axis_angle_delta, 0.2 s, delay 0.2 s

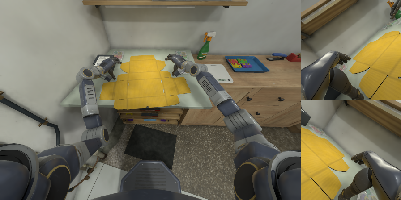R 744 -122 51, 49 27 -83, 73 39 56, 96, tips 15 -12 123, 21 106 124, 4 106 125, -13 107 122, -28 104 102. L 697 239 51, 52 -21 -83, -77 30 -56, 96, tips 15 12 123, 21 -106 124, 4 -106 125, -13 -107 122, -28 -104 102. Base. Camera 109 2 506, 60 1 -80, 2 -100 0

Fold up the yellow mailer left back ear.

right position: -0.6 0.5 -0.7; thumb: 0.0 0.0 0.0; index: 0.0 0.0 0.0; ring: 0.0 0.0 0.0
left position: -0.5 -0.7 -0.7
base: 0.0 0.0 0.0
